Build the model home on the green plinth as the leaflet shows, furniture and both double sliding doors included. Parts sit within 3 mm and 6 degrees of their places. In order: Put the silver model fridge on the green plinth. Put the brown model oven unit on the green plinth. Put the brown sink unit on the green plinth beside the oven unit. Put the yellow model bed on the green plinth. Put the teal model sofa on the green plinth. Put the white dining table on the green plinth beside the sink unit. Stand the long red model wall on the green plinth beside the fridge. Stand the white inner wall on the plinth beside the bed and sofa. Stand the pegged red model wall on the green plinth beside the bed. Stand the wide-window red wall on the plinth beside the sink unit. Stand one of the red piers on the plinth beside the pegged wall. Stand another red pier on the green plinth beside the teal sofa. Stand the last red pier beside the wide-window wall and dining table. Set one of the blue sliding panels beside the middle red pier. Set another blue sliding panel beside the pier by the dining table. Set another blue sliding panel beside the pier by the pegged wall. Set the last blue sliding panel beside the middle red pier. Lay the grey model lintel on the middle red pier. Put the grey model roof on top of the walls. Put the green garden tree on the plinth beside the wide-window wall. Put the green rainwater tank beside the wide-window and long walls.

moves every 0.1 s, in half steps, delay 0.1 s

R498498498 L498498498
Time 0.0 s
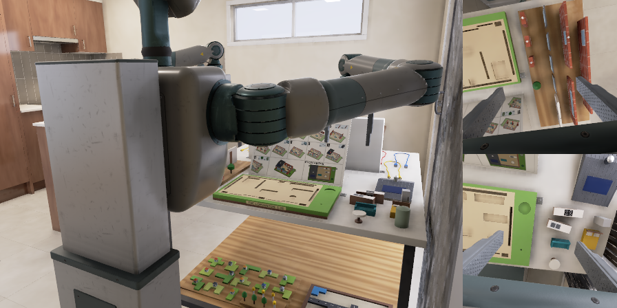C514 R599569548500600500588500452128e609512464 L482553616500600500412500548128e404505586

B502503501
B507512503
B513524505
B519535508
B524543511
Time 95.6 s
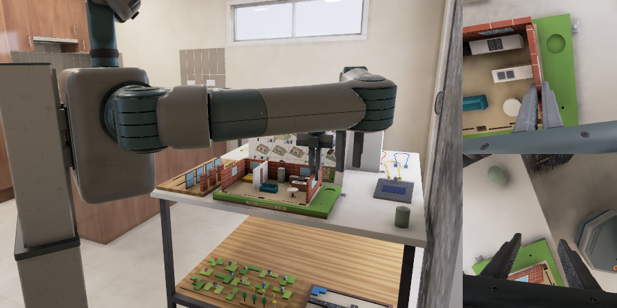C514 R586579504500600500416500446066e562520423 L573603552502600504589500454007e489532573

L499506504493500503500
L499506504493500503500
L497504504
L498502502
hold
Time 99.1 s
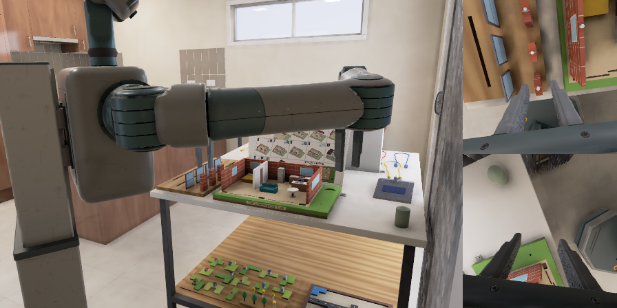C514 R585579504500600500416500446066e562520423 L471599579501600500589499454038e399529625

L498552500
L498544498
L498528498
hold
hold
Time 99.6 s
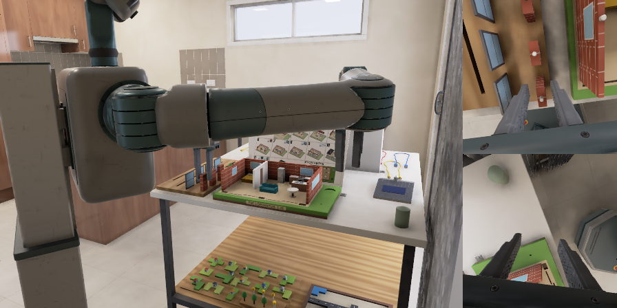C514 R586579504500600499416500446066e562520423 L470610580500600500589500454038e398534624

hold
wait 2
L501498496
L503498496
hold
hold
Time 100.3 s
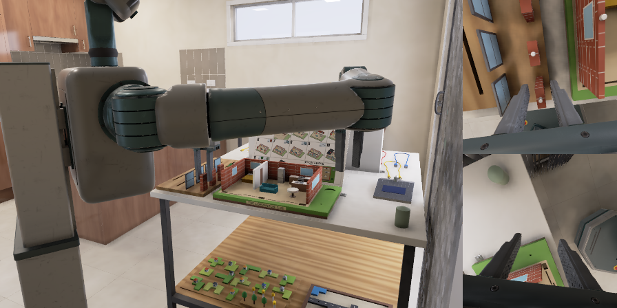C514 R586579504500600499416500446066e562520423 L470611580500600500589500454038e398534624

hold
L498498498500500500470
hold
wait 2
L498496498
L498484498
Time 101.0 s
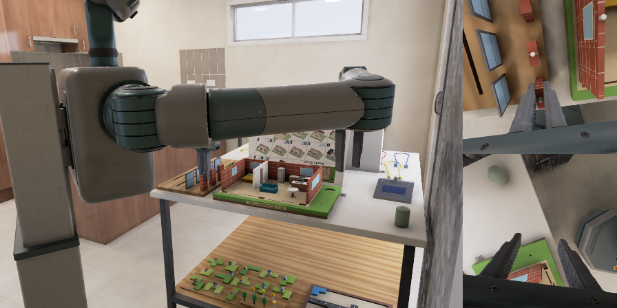C514 R586579504500600499416500446066e562520423 L470611580500600500589500454013e399534624

L500468498
L503438494500508500500
L508412489500520500500
L520396479500548500500
L532396469502574500500e559454499
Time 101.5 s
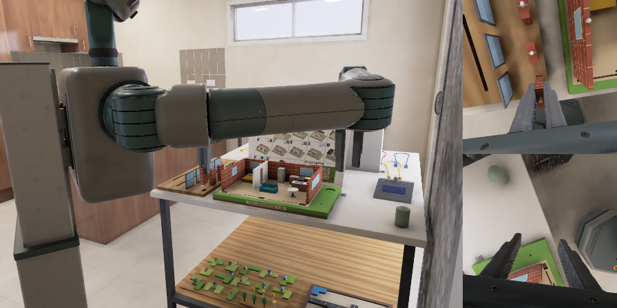C514 R586579504500600499416500446066e562520423 L471599579500600500585500447013e401529625

L541412465502592500500e572458495
L544428461502598500500e575468492
Re500500502 L546446462500600502500e573476489
L544460461500602500500e572484487
L544472459500602500500e570492487
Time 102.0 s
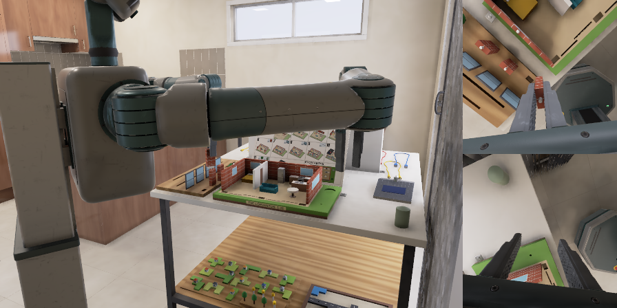C514 R586579504500600499416500446066e562519423 L480582572500600501536500407013e413522624

L544484461500600500500e566500486
L541508465500590500500e560508485
L534536470500576500500
L522560480500550500500
L508576489
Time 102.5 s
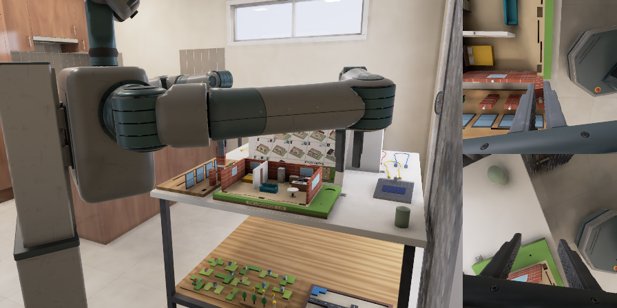C514 R586579504500600499416500446066e562520423 L490582564500600501463500407013e427522621

L500584498
L498584500
L498570500
L498550498
L498528498
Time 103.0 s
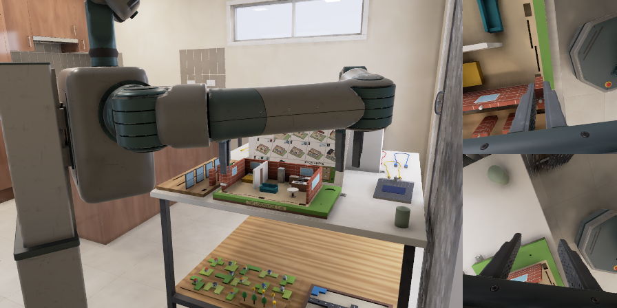C514 R586579504500600500416500446066e562519423 L491600563500600500454500411013e429533620

hold
hold
hold
L500502502
L501508504
L501512504
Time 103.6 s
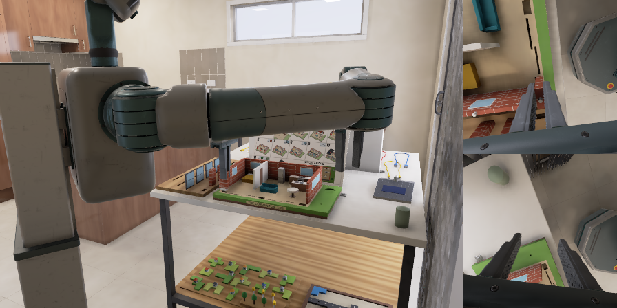C514 R586579504500600500416500446066e562519423 L491604563500600500454500411013e428535620

L502510500
L500510500
L498510498
L498510498
L498510498
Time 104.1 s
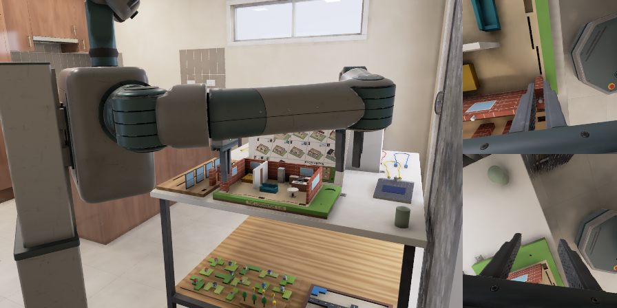C514 R586579504500600500416500446066e562519423 L492607564500600500454500411013e428537620

hold
hold
hold
hold
L498500498500500500525
hold
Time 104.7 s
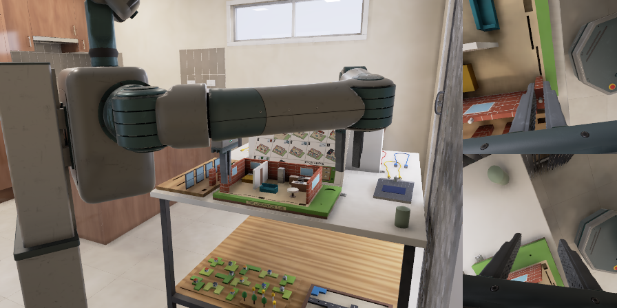C514 R586579504500600500416500446066e562519423 L492608564500600500454500411013e428537620

hold
hold
L498494500
L498474500e502480502
L498448500
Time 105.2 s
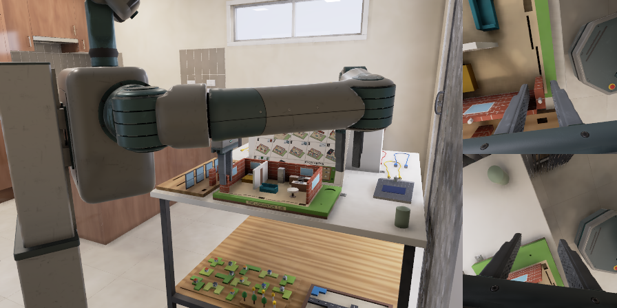C514 R586579504500600500416500446066e562519423 L491608564500600500454500411038e428538620

L498426498
L498416502500494500500
L490420521500466500500
L480434541500436500500
L471456556500414500500
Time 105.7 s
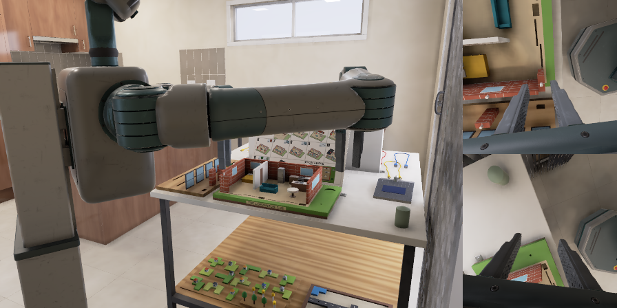C514 R586579504500600500416500446066e562519423 L491592566500600500465500406038e427529621

L468474561500406500500
L468490561500404500500e439488513
L470500562500402500500
L470508564500402500500
L470516564500402500500
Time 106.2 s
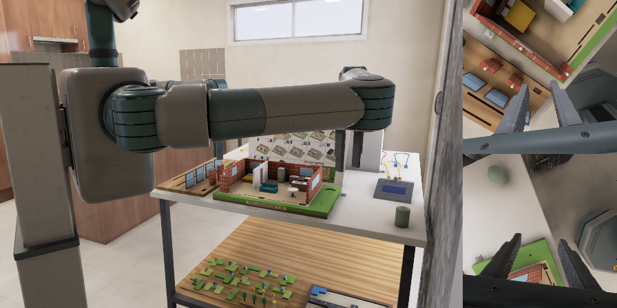C514 R586579504500600500416500446066e562520423 L484588580500600500538500407038e413525624

L468530561502404500500
L471542558502410500500
L478554541500434500500
L488560522500462500500
L495562507502484500500
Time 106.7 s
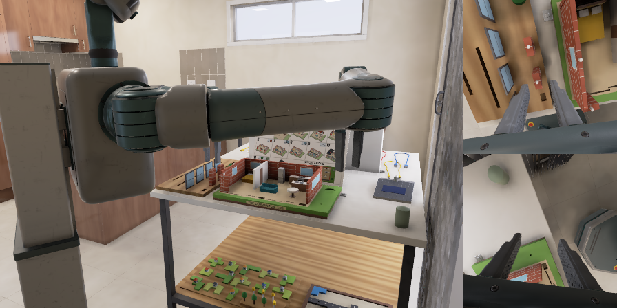C514 R586579504500600500416500446066e562520423 L478597593500600499587500450038e399529625

L498558500e504520499
L500552498e506514499
L498544498
L498528498
L498512498
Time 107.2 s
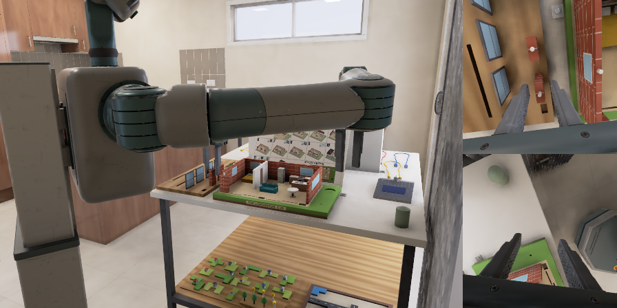C514 R586579504500600499416500446066e562519423 L477610594500600500589500454038e399533625

hold
hold
hold
L500496498500500500470
hold
hold
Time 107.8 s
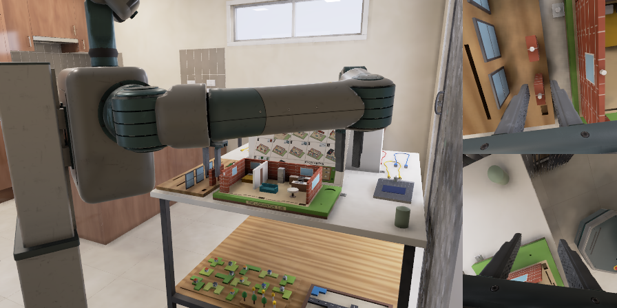C514 R586579504500600499416500446066e562519423 L478611594500600500589500454014e399534624

L498498498
L498492498
L498480498
L501454496
L501426494500502500500
L511402486500512500500
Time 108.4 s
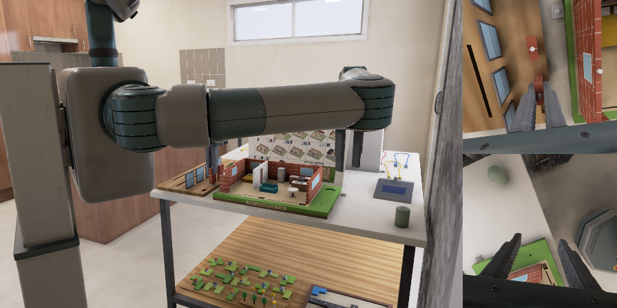C514 R586579504500600499416500446066e562519423 L478606594500600500589500454013e399532625

L526384472500526500500
L546390452500544500500
L566408431500564500500e605462491
L581438414500580500500e626472481
L591468403500592500500e640486471
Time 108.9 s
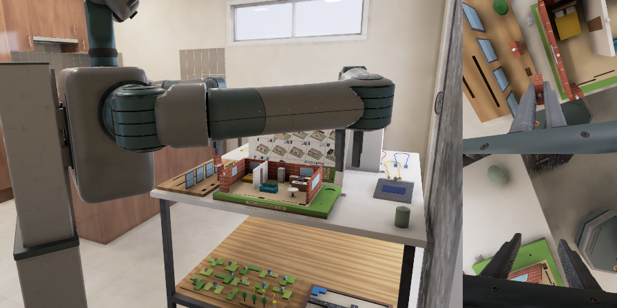C514 R585579504500600499416500446066e562519423 L485585586500600500574500433013e409525624

L595498398500594500500e639504465
L595518398500594500500e636510456
L594536402500592498500
L591548405500590498500
L584562410498586498500
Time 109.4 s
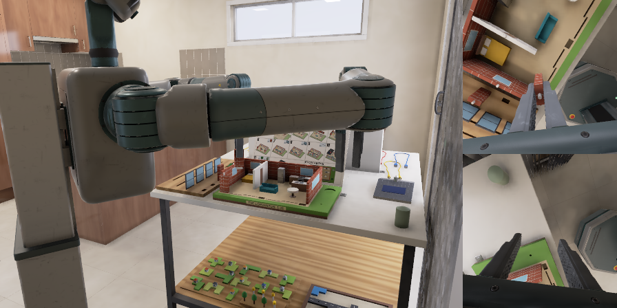C514 R586579504500600499416500446066e562520423 L507584564499600500511500401013e440524616

L576576419498578498500
L559576436498562498500
L536568458500540498500
L518550479500520498500
hold
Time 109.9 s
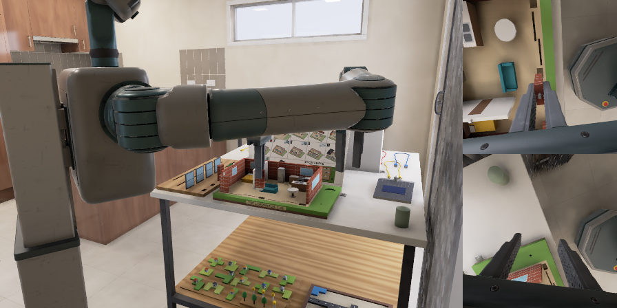C514 R586579504500600500416500446066e562519423 L523600548499600500457500410013e460533605

hold
L498500500
hold
hold
hold
hold
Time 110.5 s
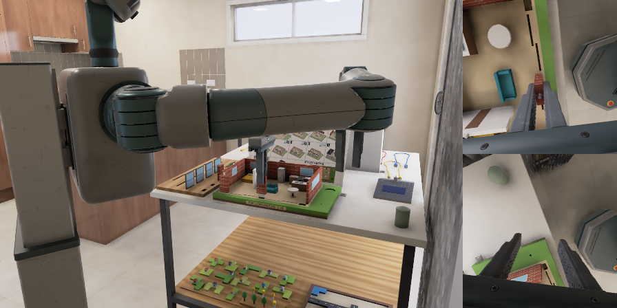C514 R586579504500600500416500446066e562520423 L524604547500600500454500411013e461535604

L496498501
hold
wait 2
L498504500
L498508500
L498512500
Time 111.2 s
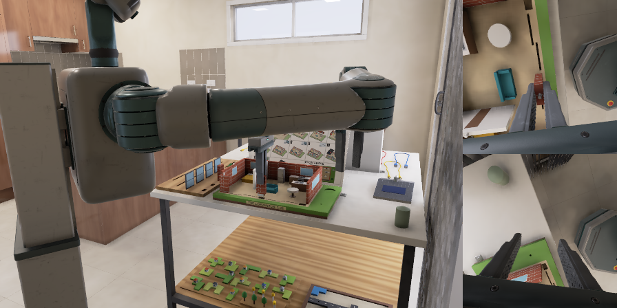C514 R586579504500600500416500446066e562520423 L524604547500600500454500411013e460536604

L498510500
L498510500
L498510500
L498512500
L498512500
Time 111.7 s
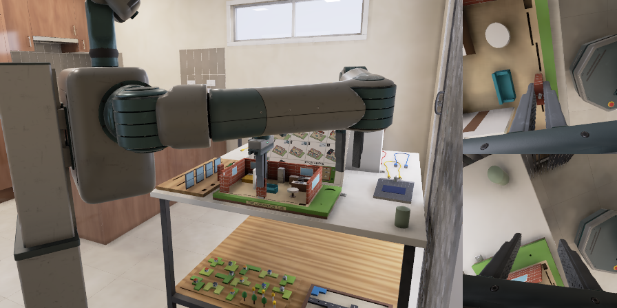C514 R586579504500600500416500446066e562520423 L524607547500600500454500411013e460537604

hold
hold
hold
R508496481 L498500500500500500525
R520494461 L498496500
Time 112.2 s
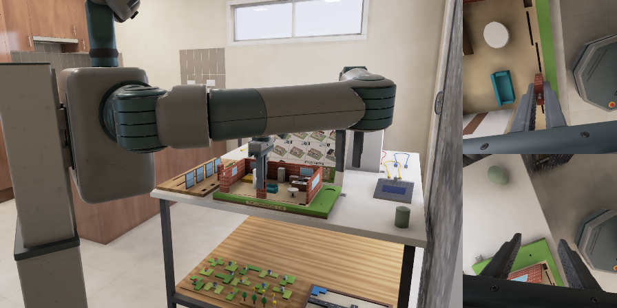C514 R586579504500600500416500446066e562520423 L524608547500600500454500411013e460538604

R535488433 L498474500
R542486416 L496446501500498500500
R546486405 L490422512500490500500
R544490408 L478414528500476500500
R533502431 L458426563500452500500e446456539
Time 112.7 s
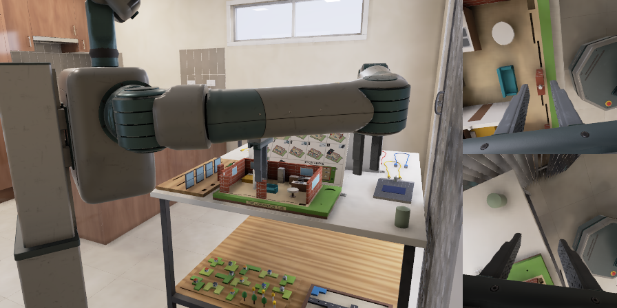C514 R595577488500600500416500446066e562519411 L523599549500600500457500410038e460534605

R523512455 L438444594500430500500
R508514479 L423464616500416500500
L417478625500410500500
L419488625500408500500
L420496623500408500500
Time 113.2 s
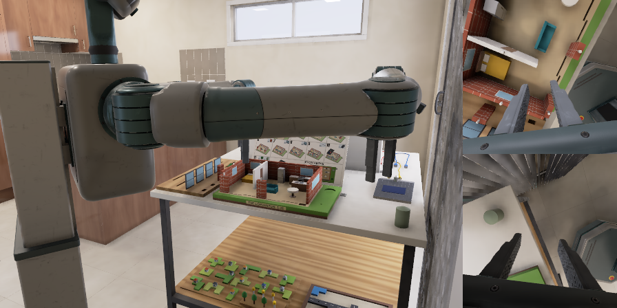C514 R599579480500600500416500446066e562520403 L508589571501600500514500401038e439527616

L420504621500408502500
L420512621500408502500
L423526618500410502500e390502520
L427540608502418500500
L446552579502440500500
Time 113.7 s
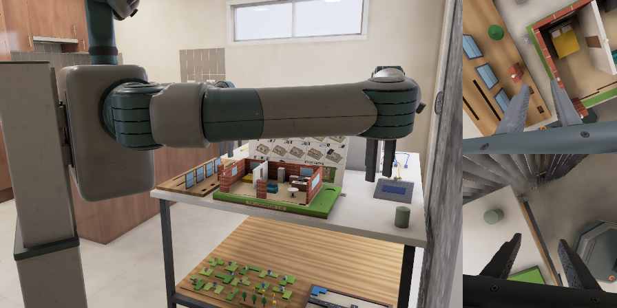C514 R599579480500600500416500446066e562520403 L490592599500600499576499435038e411528624

L467558547502464500500
L486562520
R500500498 L495560505
L500554500
L498546498
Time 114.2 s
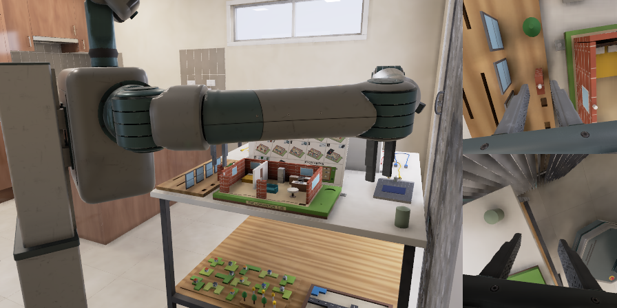C514 R599579480500600500416500446066e562520404 L485606608500600500589500454038e401532625

L498530498
hold
hold
hold
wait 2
L500496498
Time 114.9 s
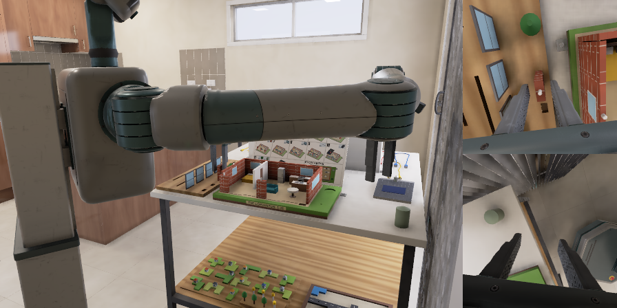C514 R599579480500600500416500446066e562520404 L485611608500600500589500454038e401535624

hold
hold
hold
L498498498500500500470
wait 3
L500496498
L500484498
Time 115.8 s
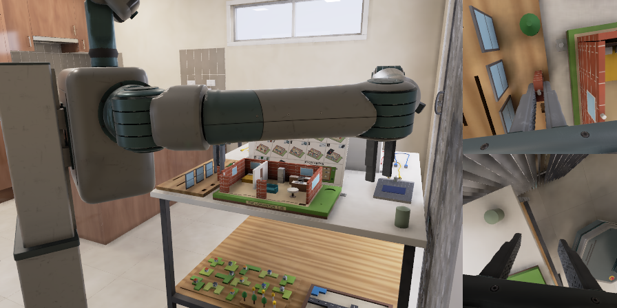C514 R599579480500600500416500446066e562520404 L485611608500600500589500454013e401535624

L500468498
L501438494
L507410487500504500500
L522390472500514500500e535456500
L539384452500526500500
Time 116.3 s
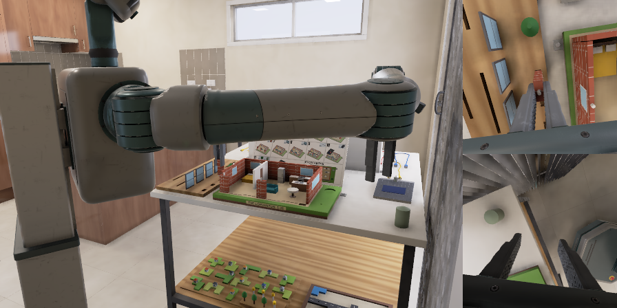C514 R599579480500600499416500446066e562520404 L485601607500600500588500453013e402531625

L558392431500538500500
L571408416500546500500
L581426405500554500500
L588442401500558500500
L591456395500560500500
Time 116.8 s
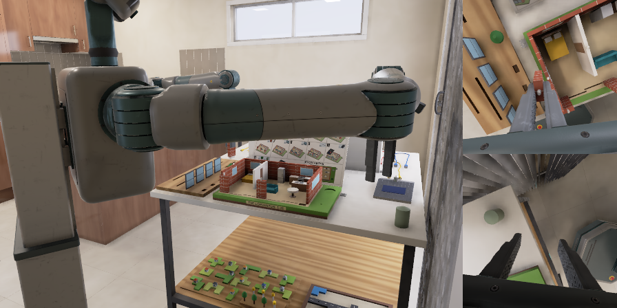C514 R599579480500600499416500446066e562520404 L499579592500600500571500429013e420522623

L593468393500560500500
L594476391500560500500e626484444
L594484389500560500500e624484436
L594492389500562498500
L594498389498562498500
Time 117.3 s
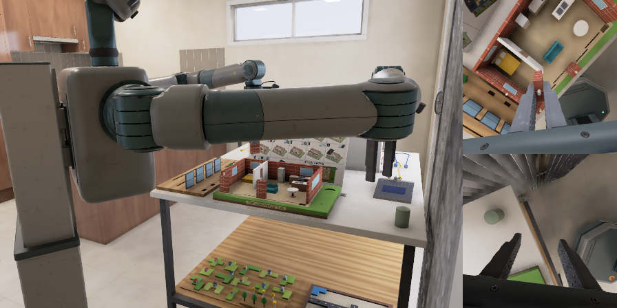C514 R599579480500600499416500446066e562520404 L521572569499600500530501405013e449518612

L596504392498562498500
L594512391498562498500
L593520393500560498500
L589530397500558498500
L578548409500552498500
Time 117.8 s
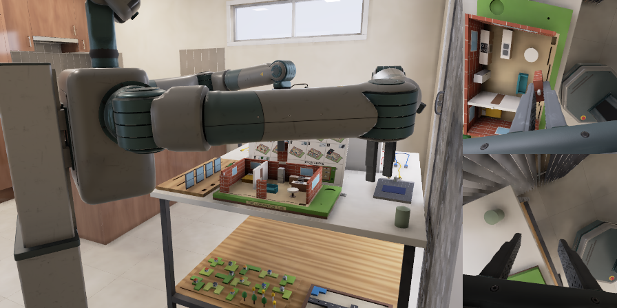C514 R599579480500600500416500446066e562520404 L543574544499600500481500402013e474518592

L563566426500542498500
L538580458500526498500
L515586485
L500588500498502498500
L496584501
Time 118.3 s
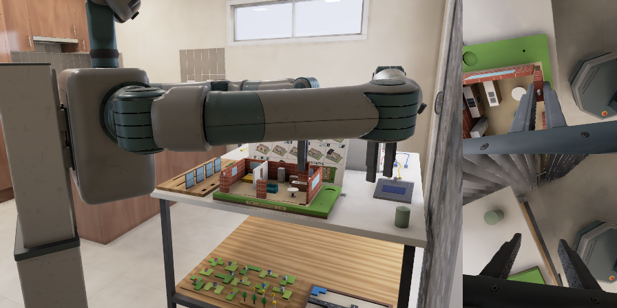C514 R599579480500600500416500446066e562520404 L556589529499600501454500411013e487526578

L496568501
L498552502
L498528502
hold
hold
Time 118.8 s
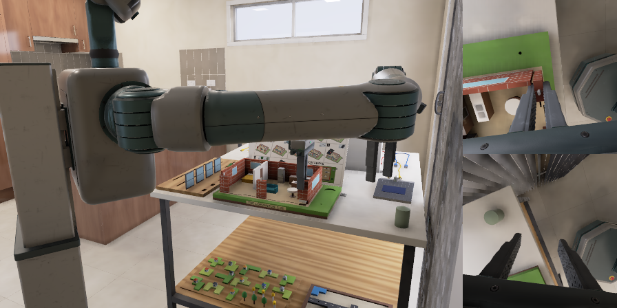C514 R599579480500600500416500446066e562520404 L556603529500600500454500411013e486535578

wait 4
L496496501
hold
hold
L496498501
hold
hold
L499504504
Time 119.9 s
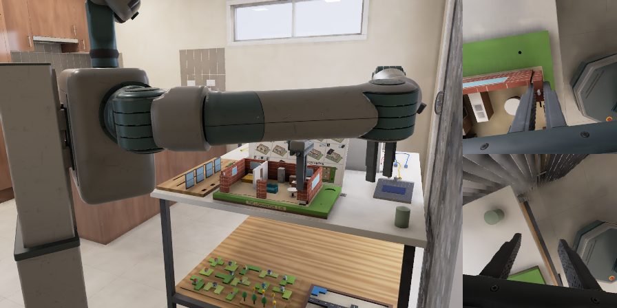C514 R599579480500600500416500446066e562520404 L556604530500600500454500411013e486535578

L500508508
L500512508
L499512504
L498512502
L496510499
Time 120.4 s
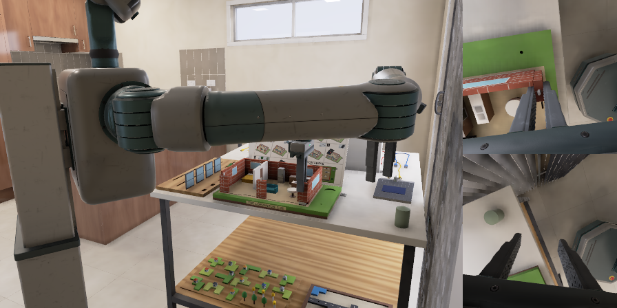C514 R599579480500600500416500446066e562520404 L556606531500600500454500411013e485536578

L496510499
L496510501
hold
L498502502
hold
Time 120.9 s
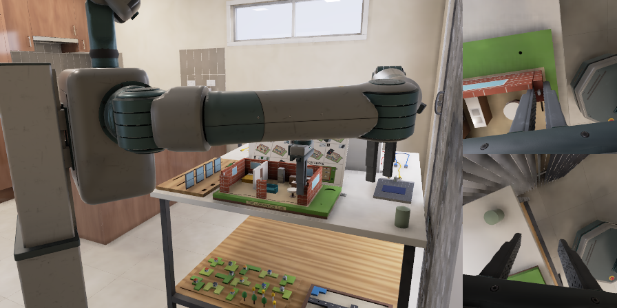C514 R599579480500600500416500446066e562520404 L556608530500600500454500411013e485537578

hold
L498500502500500500515
hold
hold
hold
L496484499
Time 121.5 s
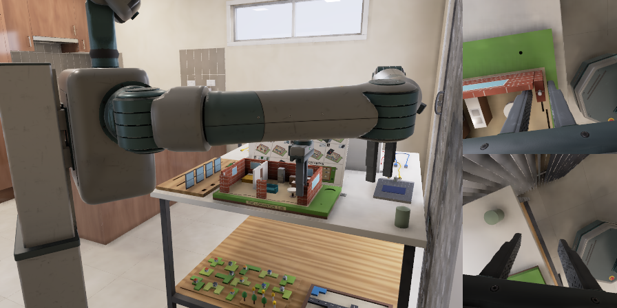C514 R599579480500600500416500446066e562520404 L556609531500600500454500411028e485538578

L496458499
L496432501500498500500
L493416503
L471416515500488500500
L432430536500472500500
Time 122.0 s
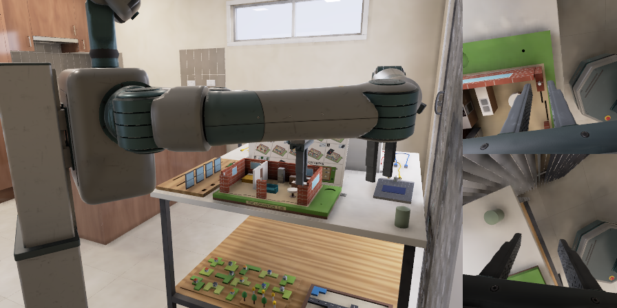C514 R599579480500600500416500446066e562520404 L556597531500600500455500411028e485532579

L398450558500456500500
L377468570500448500500
L368480575500444500500
L366490574500442502500
L366496573500440502500
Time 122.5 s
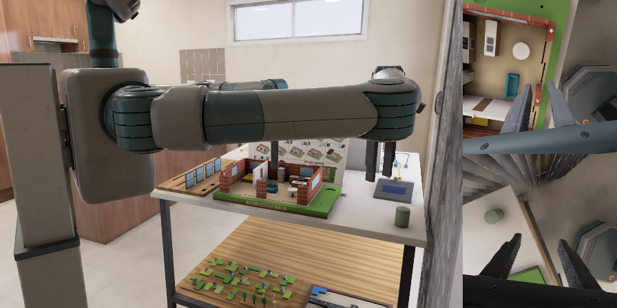C514 R599579480500600500416500446066e562520404 L532588544501600500489500401028e470527597

L366500573500442502500
L366502574500442502500
L366506574500442502500e367502569
L366510574500442502500e363500560
L366512573500442502500
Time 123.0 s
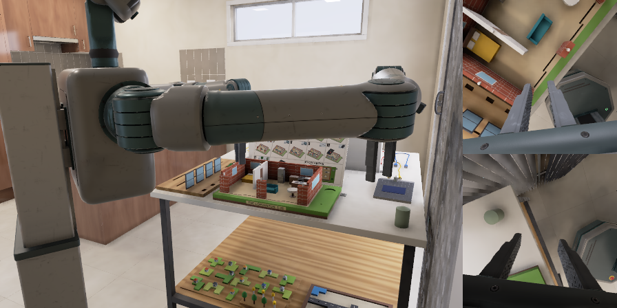C514 R599579480500600500416500446066e562520404 L502588561501600500534500406028e442528615

L368516573499442504500
L369518571498442502500
L369522571500442502500
L371526571500444502500
L380536567500448502500
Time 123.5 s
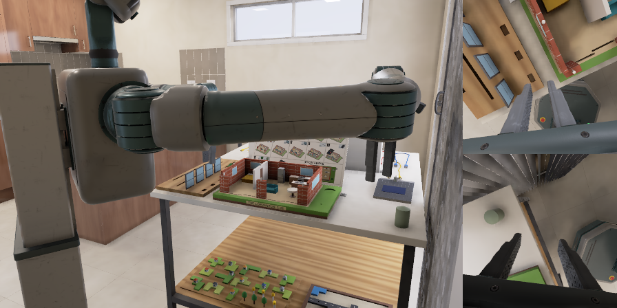C514 R599579480500600500416500446066e562520404 L473592577501600500572499431028e406529625

L394548557500454502500e361502490
L421556540500466502500e403502488
L457560520502480500500e450506493
L484558507
L498552500
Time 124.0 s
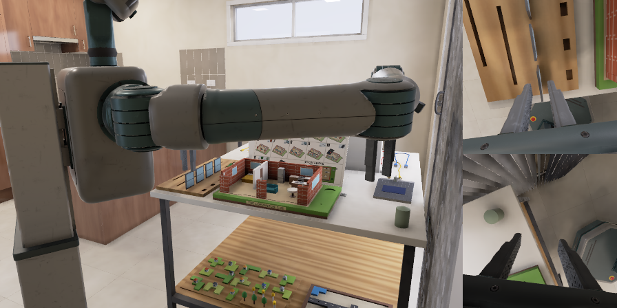C514 R599579480500600500416500446066e562520404 L454604587501600500589499454028e377530623

L500540498
hold
L498506498
hold
hold
hold
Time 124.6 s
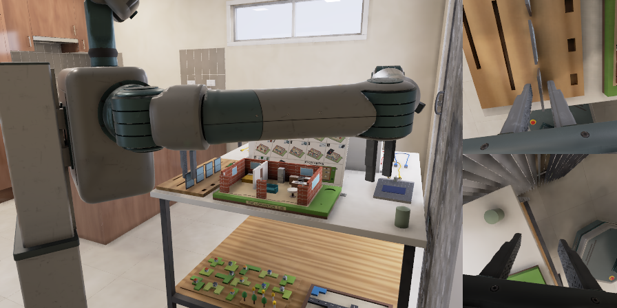C514 R599579480500600500416500446066e562520404 L454611588500600500589500454028e377532623

hold
L500498498
L501498496
hold
hold
L500498498
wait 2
L498498498500500500472
hold
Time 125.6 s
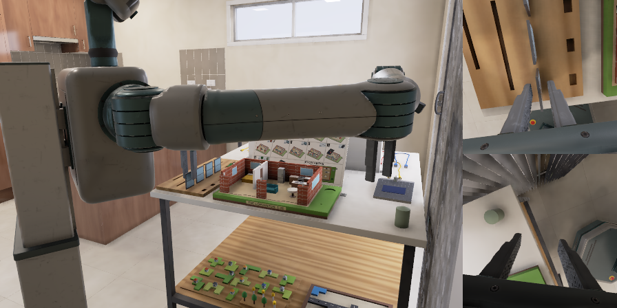C514 R599579480500600500416500446066e562520404 L455611587500600500589500454028e378532623

hold
hold
L500492498
L500480498
L501460496500502500500
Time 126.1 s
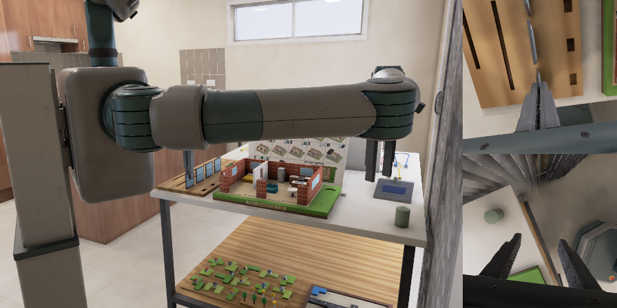C514 R599579480500600499416500446066e562520404 L455610587500600500589500454003e378532623

L505438495500504500500
L521418486500516500500
L544402474500536500500
L571402458500558502500
Re501500506 L592414446500574502500e635476509
